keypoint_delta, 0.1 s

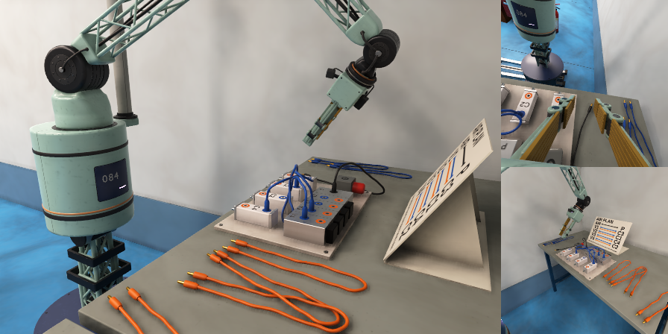R 210 232 1154, -41 79 46, 54 -20 82, 50. Base. Camera 1208, 0 29 96, 100 0 0

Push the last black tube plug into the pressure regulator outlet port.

R509514518481480521496487512 B500500500
